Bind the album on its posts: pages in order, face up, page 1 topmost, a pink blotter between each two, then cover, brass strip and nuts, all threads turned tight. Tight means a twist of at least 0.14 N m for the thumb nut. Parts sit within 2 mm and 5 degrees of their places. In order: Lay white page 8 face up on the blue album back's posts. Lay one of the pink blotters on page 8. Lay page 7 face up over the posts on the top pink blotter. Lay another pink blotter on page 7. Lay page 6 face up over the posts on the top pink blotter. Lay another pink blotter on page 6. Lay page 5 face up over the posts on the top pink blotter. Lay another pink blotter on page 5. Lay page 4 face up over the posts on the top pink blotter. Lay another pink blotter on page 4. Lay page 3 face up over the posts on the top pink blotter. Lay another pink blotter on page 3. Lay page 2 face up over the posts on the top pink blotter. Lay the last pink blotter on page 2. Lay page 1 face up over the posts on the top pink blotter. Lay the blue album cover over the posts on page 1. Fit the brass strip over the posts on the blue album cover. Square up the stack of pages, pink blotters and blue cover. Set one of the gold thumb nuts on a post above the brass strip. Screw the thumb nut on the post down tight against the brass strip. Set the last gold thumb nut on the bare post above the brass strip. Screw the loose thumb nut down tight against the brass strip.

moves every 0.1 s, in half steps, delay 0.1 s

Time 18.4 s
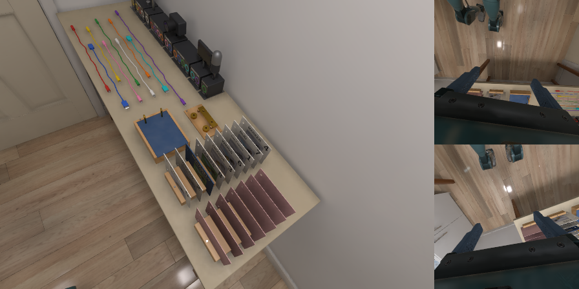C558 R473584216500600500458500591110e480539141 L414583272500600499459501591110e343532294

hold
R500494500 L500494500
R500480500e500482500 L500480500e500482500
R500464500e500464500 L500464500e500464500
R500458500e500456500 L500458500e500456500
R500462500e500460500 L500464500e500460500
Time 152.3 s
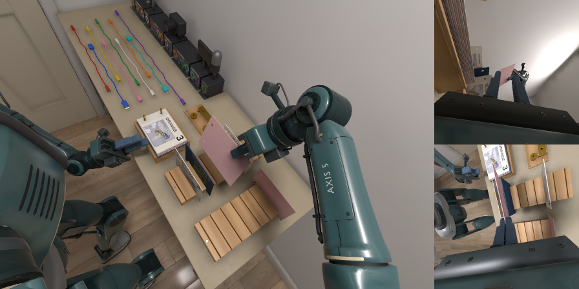C558 R521607308456589511578532554001e543567227 L466634330586454520459413474026e356625344

R414498552488500519500 L488472500520500472500e523506509
R414498552488500519500 L488474500521498473500e523506509
R415498551488500519500 L490478501518498478500
R415496551488500519500 L491482499513500482500
R420496549488502519500 L496488500508500491500
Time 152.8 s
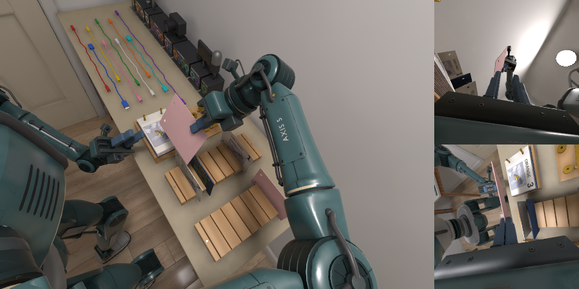C558 R497606322440580500570552549001e539570247 L462627330572431510440431459026e361627346

R430498544491502515500 L500494500502500497500
R451498531494500510500 L509490501501500498500
R471498517496500507500 L518482502
L527474502
R499500502 L533468504
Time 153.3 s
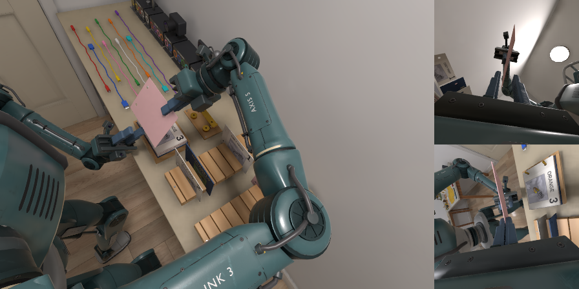C558 R480605332431572493563564543001e533573261 L464623330568427507437436456026e363627346

L527472502
L516482501
L508492503
hold
L500500500
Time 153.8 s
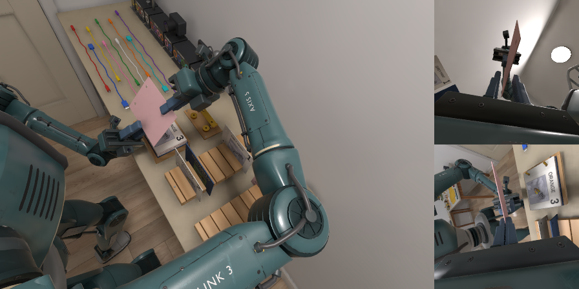C558 R480605332431572493563565543001e533573261 L469617330568427507437436456026e365628347

L500500500500500500474
hold
L500500500
hold
hold
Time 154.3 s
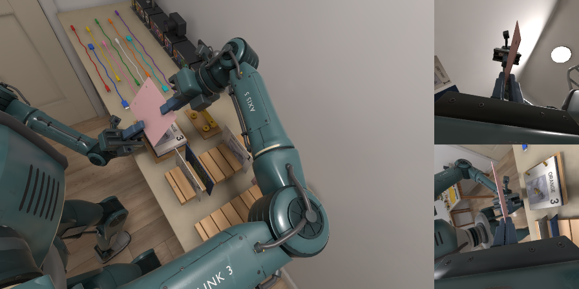C558 R480605332431572493563565543001e533573261 L469617330568427507437436456005e365628347

hold
hold
hold
R500500500500500500525
hold
hold
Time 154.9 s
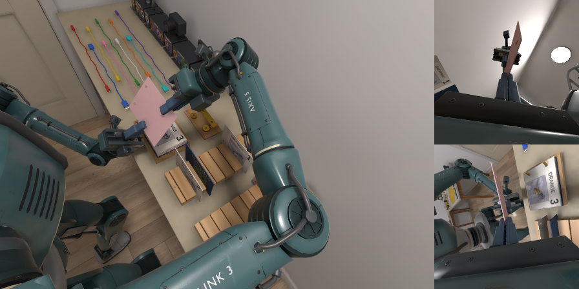C558 R480605332431572493563564544007e533573261 L469617330568427507437436457000e365628347

hold
hold
hold
R509490501 L496506500499500502500
R525474501 L488516500498500503500
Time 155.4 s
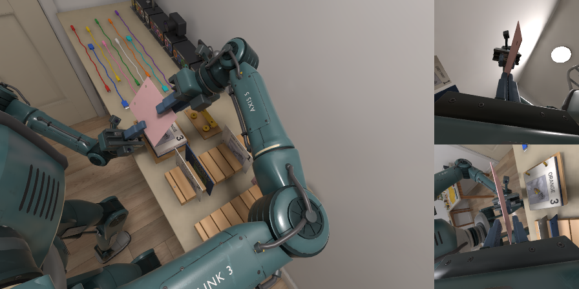C558 R480605332431572493563564544026e533573261 L469617330568427507437436456000e365628347

R529470502 L489522503492500509500e489494503
R518480502 L499524506488500516500
R509490501 L505524508485500521500
L508526510480502525500
R497502501 L507528511479502527500
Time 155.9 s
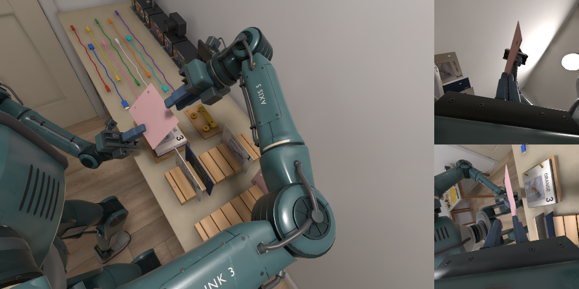C558 R485600332431572493563564544026e533571261 L469623332578439514446424464000e361626347

R491508504 L507528511479500527500
R479520508502500497500 L507528511479500527500
R461534514503500492500 L507528511480500525500
R446546519502498489500 L505530510480502525500e483488504
R434554523505498489500 L505530510479502527500e485486505
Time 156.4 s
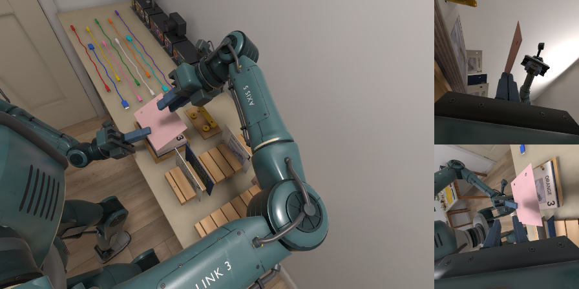C558 R479606334434575494565561545026e532572263 L471631335590464523467407482000e355624346

R430560525506498487500 L504530509480500528500e483488501
R429560524504498486500 L505528508479500527500
R430558525504498486500 L505526508481502523500
R436554524505498489500 L503522507486502519500
R448544520504498490500 L501516506489500514500
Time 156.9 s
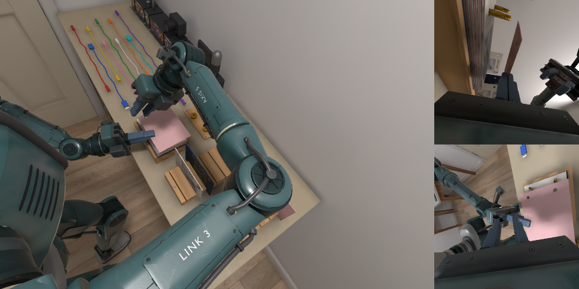C558 R459622341444582496571551549026e524576274 L472639337596491526490400501000e351621346

R466530514504498493500 L501508503493500507500
R481516507502500497500 L500504500498500503500
hold
hold
R500500500
hold
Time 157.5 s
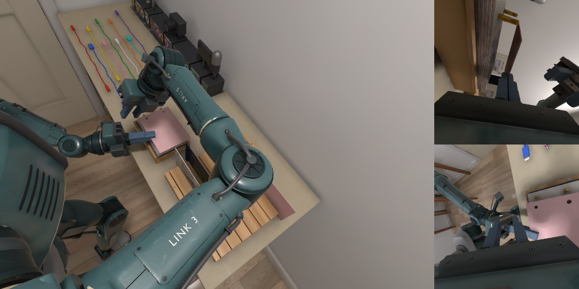C558 R453627343447585497573547550026e519578279 L472641337597498526496400506000e350621346

R504500493501498503500 L498500503
R514498485503496511500 L495500509
R528496470505492519500 L493500512
R542494455509488527500 L492502514
R555492442512488531500e550534418 L489502514
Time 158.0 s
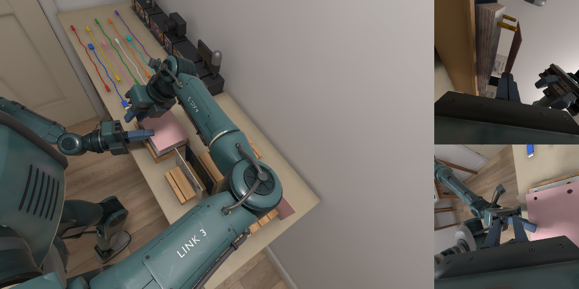C558 R457627339439579496565553554026e522581274 L471641339597497526496400506000e350619347

R562492437512490531500e546532413 L489504514
R569496434512492522500e542524409 L493508512
R572504434515498507500 L496514507
R571510438515504491500 L499514502
R566514447512510477500 L500508500
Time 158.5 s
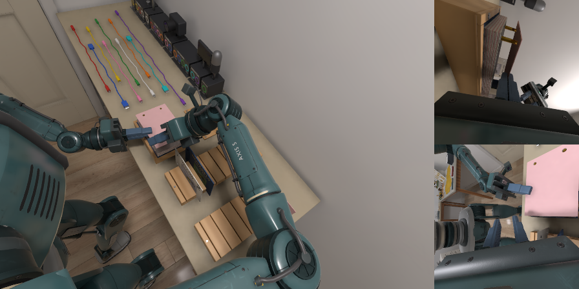C558 R476626321426568503552555565026e535588250 L469644342597497526496400506000e348617349

R560516457510512469500
R551516463509512466500
R548516468509510466500
R547514470509510466500
R544514471509512466500
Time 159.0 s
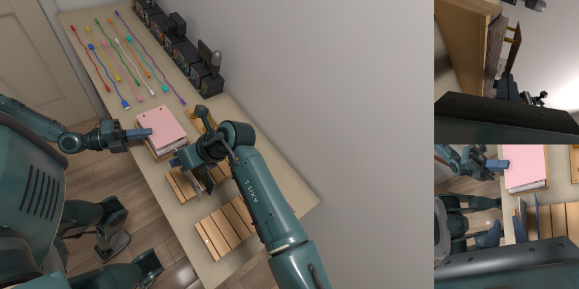C558 R492631310453586519573526563026e542580227 L469644342597497526496400505000e349618349

R544514471508512465500
R539512475506510468500
R531508479505508473500
R523506486504504482500
R509502494503502492500
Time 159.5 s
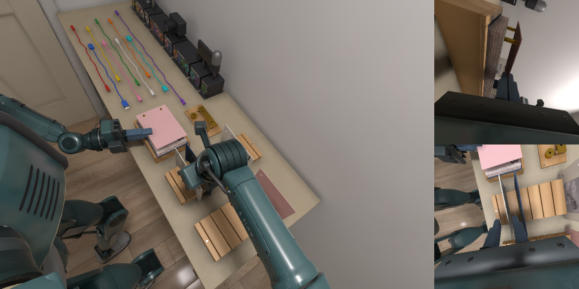C558 R501634304479594528582502557026e542577219 L469644342597497526496400505000e349618349

hold
hold
hold
R500510500 L500504500
R500520500 L500506500
R498532499 L500506500
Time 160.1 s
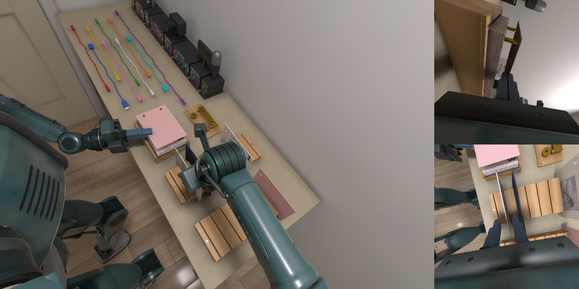C558 R502635303480594528582500557026e542577218 L469644342597497526496400505000e349618349

R498540499e498510503 L500506500
R500534500 L500506500
R500522500 L500504500
R498512499 L500502500
hold
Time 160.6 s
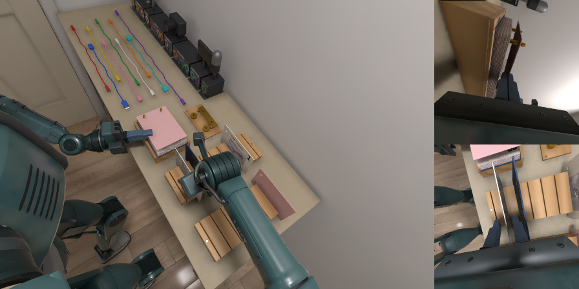C558 R502643303480594528582500557026e542580219 L469646342597497526496400505000e349618348

hold
R500500500498500499474 L500500500500500500510
L500500500500500500508
hold
hold
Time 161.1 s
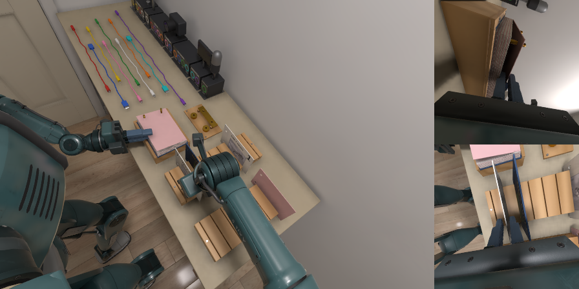C558 R502644303481594528582500557011e542580219 L469646342597497526496400505007e349618348

hold
hold
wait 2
R498484499 L500500493
R498466499 L502500482
R500440500 L502500466
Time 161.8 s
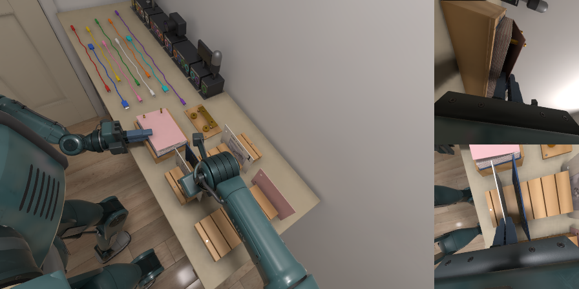C558 R502642303481594528583500556001e542580219 L469646342597497526496400505007e349618348

R500418500 L504500455
R500402500 L504498455501500498500
R499398502 L503496462502500497500
R497406505500500504500 L500490474507500493500
R492420514496500510500 L496484488511500486500
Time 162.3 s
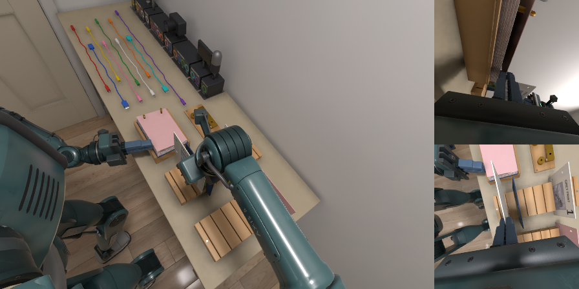C558 R502620303481594528583500556001e543570219 L470646331597496526495400505007e350623342

R481448526491500515500e503472544 L494478499515500479500
R471474539485500521500 L493474500520498475519
R466490547481500526500 L490470501522498471500
R464496551482500529500 L488468500522500471500e519504512
R461498551481500531500 L490470501522500471500e520504513
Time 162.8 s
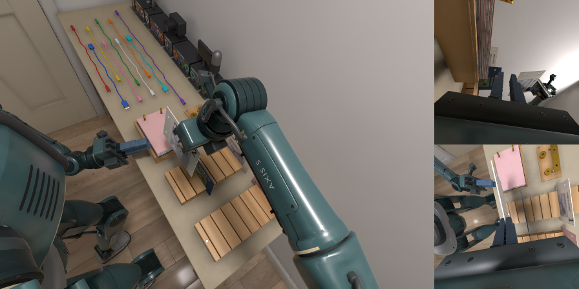C558 R496607311466592517581520555001e543565232 L468639330593473525475404488019e352624342

R461498551481500531500 L488472500522498471500e519506507
R461498551479500530500 L488470500522498471500
R462496550480500528500 L489470498522500471500
R464496546483500527500 L488472497522500471500
R470498540485500524500 L489472498521498473500
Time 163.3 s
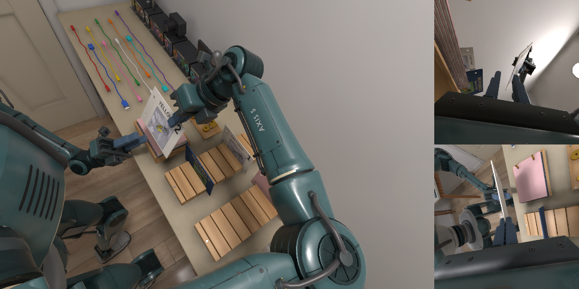C558 R485606325441581500571552548001e537570252 L465631330581444517451419468026e358626344

R480498528491500515500 L496468500516498477500
R491498515495500509500 L506464501514500481500
R497500505 L522462502509500489500
L531462503503500495500
R500500500 L527470502
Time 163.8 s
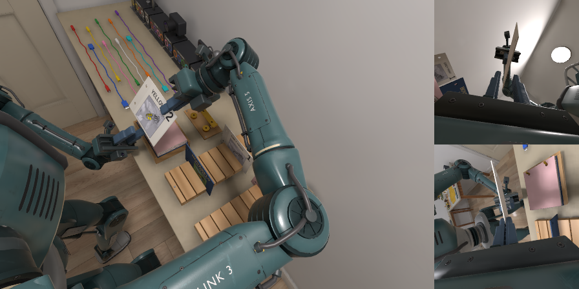C558 R480605332431572493563565544001e533573261 L465622330569428508437436457026e363628346

L518480502
L509492501e507498507
R500500500
hold
L499500502500500500474
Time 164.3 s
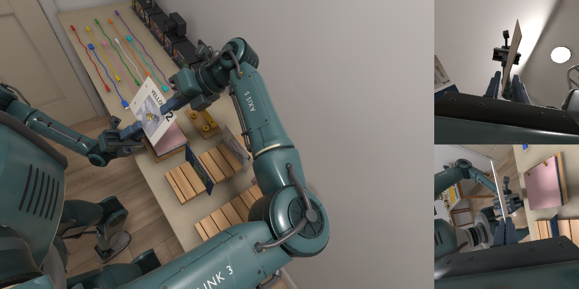C558 R480605332431572493563564544001e533573261 L469617330568427507437436456026e365628347

hold
hold
hold
hold
hold
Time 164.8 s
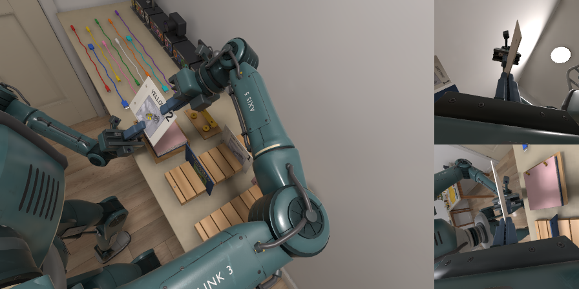C558 R480605332431572493563564544001e533573261 L469617330568427507436436457002e365628347

hold
hold
R500500500500502500525
hold
hold
hold
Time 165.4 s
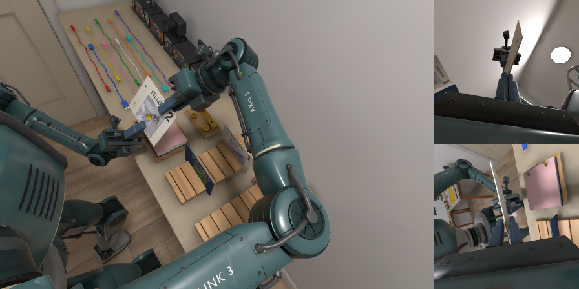C558 R480605332431572494563564544017e533573261 L469617330568427507437436457001e365628347

hold
hold
R509490501 L497506501499500502500
R525474501 L490516501498500503500
R529470502 L489522503494500510500
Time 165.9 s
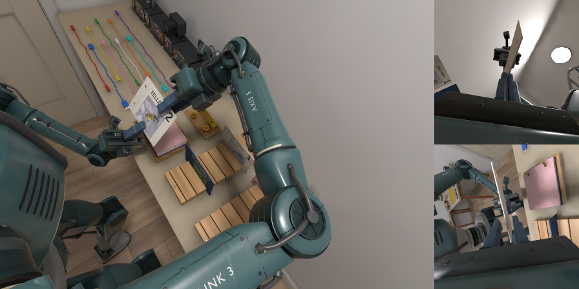C558 R481604332431572494563564543026e533573261 L469618330569428508437435457001e365628347

R520480503 L497524505488500516500
R509490501 L503524507483500520500
L506524509481500523500
R497502501 L505526510479500527500
R492508502 L505528510479500527500
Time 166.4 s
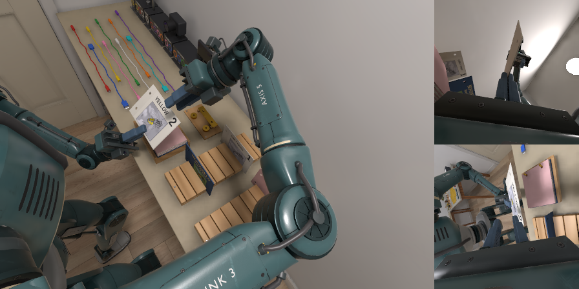C558 R485600332431572494563564543026e533570261 L469625332580443517450420467001e360626345

R479518508500498496500 L504530512479500527500e481488505
R461534514503498492500 L505530510479502527500
R445546520504498490500 L504530509479502527500
R434554523505498489500 L504528509480500525500
R430558525504498486500 L504528509480500525500
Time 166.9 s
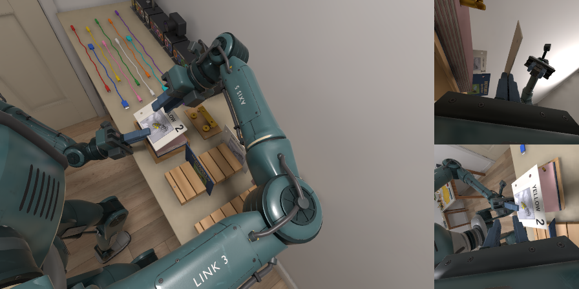C558 R473610336436577494567559546026e530573267 L470634335593472525475404488001e353623345

R430560525504498486500 L504530509479500527500
R430560525506498487500 L502528508483500524500
R434556523505498489500 L501522506486502519500
R446544519504498490500 L501514503489502514500
R466530514503500492500 L501508503493500507500
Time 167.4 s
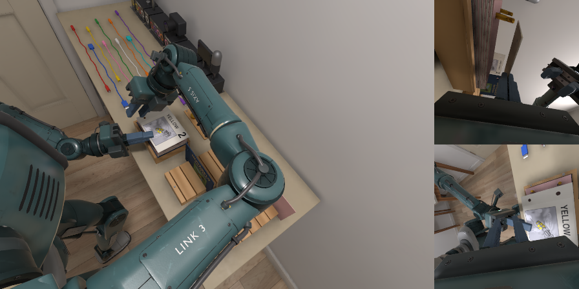C558 R456624342445583496571550549026e522577276 L471640337596495527493400504001e349621344

R481516507502500497500
hold
hold
hold
hold
R511500493 L499500506
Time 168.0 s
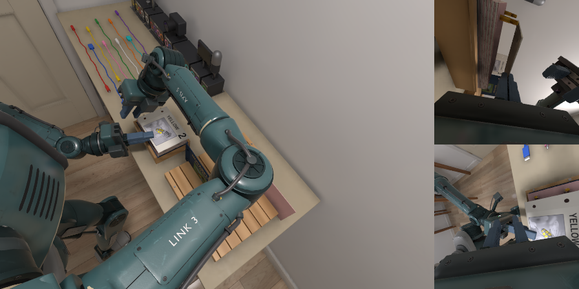C558 R453628343447585497572547550026e519578279 L471641337596497527495400506001e349621344

R527500486502498504500 L495500511
R548498476504496509500 L494502513
R566498466504494512500 L493502515
R577498458507492516500 L493502515
R582496454507492519500 L494504513
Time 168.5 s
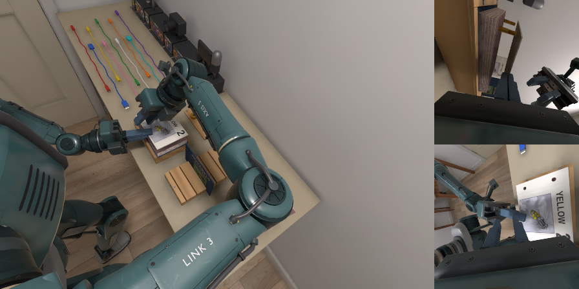C558 R465627337441581498567551554026e525580271 L470641340596497527495400506001e348619346

R584496455506492520500 L496510510
R584496455505492519500 L498516503
R584496455505494519500 L500512500
R584496455506494518500 L500506500e506500506
R584498455507496511500
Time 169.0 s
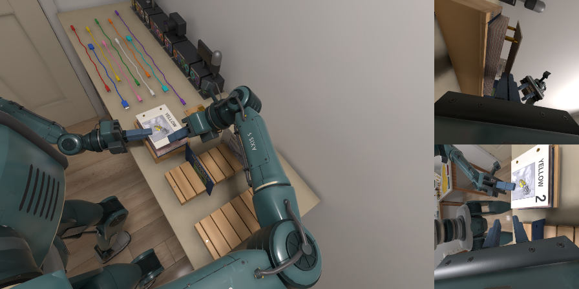C558 R489626325427569498553558561026e535585252 L469644342596497527495400505001e348619346

R586500456507500507500 L500502500
R586504456507502500500
R590506457507502493500
R591508460508506484500e515478453
R591512460508508479500
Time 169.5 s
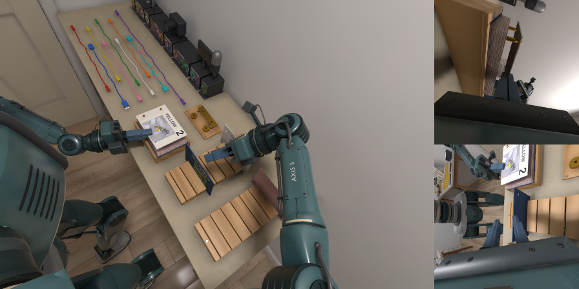C558 R513627313427568504553554565026e539585238 L469644342596497527495400505001e349618347

R589514459508508472500
R590514461507510469500
R587514462508512468500
R587516462508512468500
R587514462508510468500
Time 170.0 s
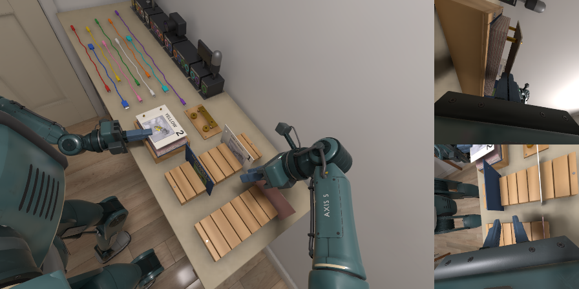C558 R538630303449585516571531563026e542580224 L469644342596497527495400505001e349618347

R589512463509510466500
R586510464508508468500
R580510465505508473500
R561508474505506480500
R537504483503504488500
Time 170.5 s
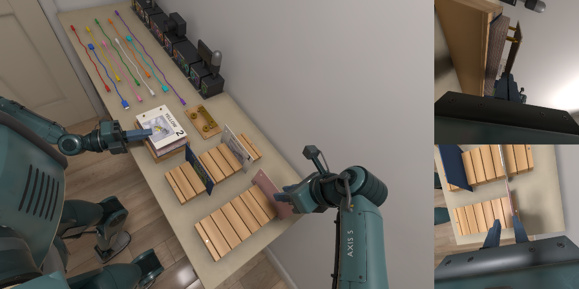C558 R561634293476594526582504558026e541577211 L469644342596497527495400505001e349618347

R517502492501502494500
hold
hold
hold
R500508500 L500502500
R500520500
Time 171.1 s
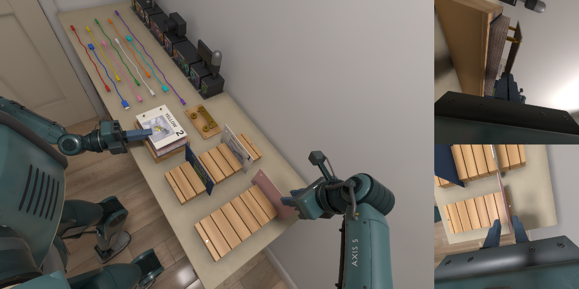C558 R565634292481594528582500557026e541577209 L469644342596497527495400505001e349618347

R499534502 L500504500
R499542502 L500504500
R502534501 L500504500
R502522501 L500504500
R500510500
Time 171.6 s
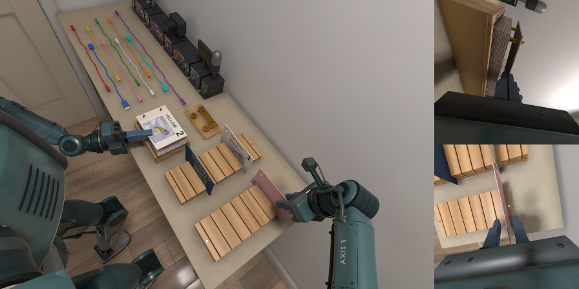C558 R565643292480594528582500557026e541580210 L469645342596497527495400505001e349619347

hold
R500500500
R500500500500500500474 L500502500500500500510
L500502500500500500507
hold
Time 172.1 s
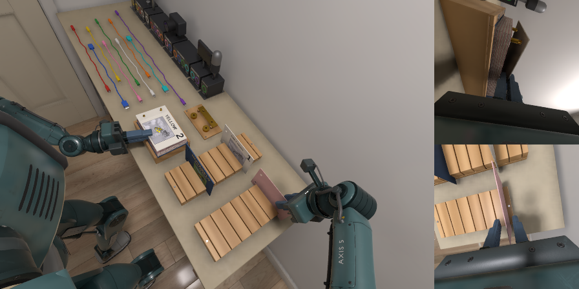C558 R565644292481594528582500557021e541581210 L469646342596497527495400505007e349619347

hold
hold
hold
hold
hold
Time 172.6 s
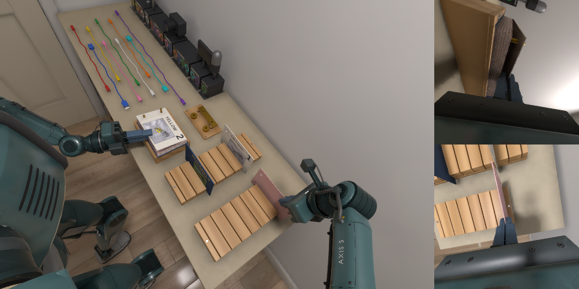C558 R565644292481594528583500556001e541581210 L469646342596497527495400505006e349619347

R500486500 L500500493
R500468500e504480498 L502500482
R499440502 L503500469500502500500
R500418500 L503500457
R500404500 L505500454
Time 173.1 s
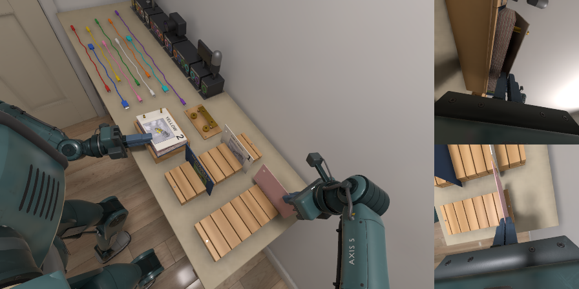C558 R565634292481594528582500557001e541577210 L469646337596497526495400505006e349620345

R500402500 L504498460
R492406505499500502500 L502498473
R479418511497500505500 L500498488501502498500
R459444521495500509500 L498492496505502491500
R435472533492500514500 L494484501511500486520
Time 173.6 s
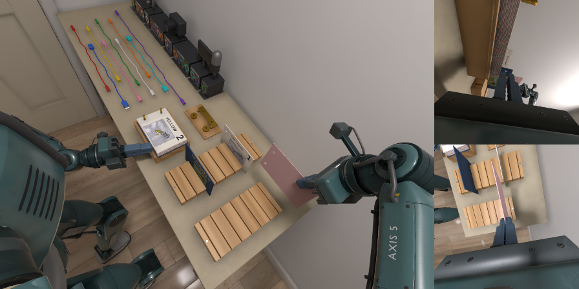C558 R562609293479594527582503556001e542569210 L470645329597495526494400504006e350624340

R418488541489498517500 L493478503517498480500
R410496543488500519500 L492474502521498473500
R406498545487500518500e504494547 L490470501522500471500
R406500545487500518500 L490470501521500473500
R406498545488500519500 L488470500522498471500
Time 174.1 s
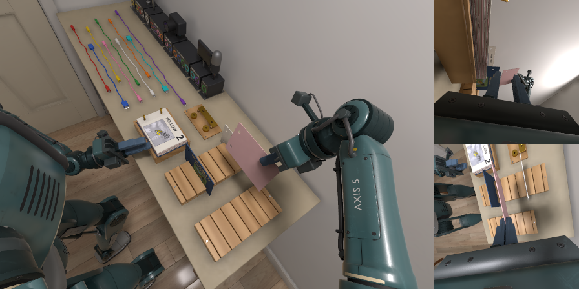C558 R538607305464592516580522555001e543567221 L468638330592470524473405486026e352624342

R406498545488500519500 L488470500522498471500e522502506
R408498547488500519500 L488472500522500471500e523502509
R406500545487500520500 L488472500521500470500e522506506
R406500545487500520500 L487472499520498472500e520510505
R408496547488500519500 L487472499520498475500
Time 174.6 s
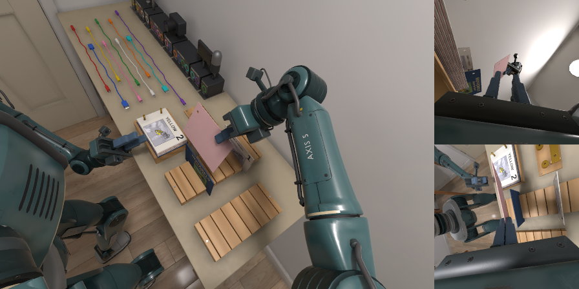C558 R511607317448585505574543551001e542568237 L464630330580442516449421467026e357626344

R408496547488500519500 L489478498519500477500
R408496547488500519500 L493482500514500481500
R413498542489500517500 L496488500509500489500
R422498539491502515500 L500492500505500496500
R444498526493502512500 L506490501501498498500
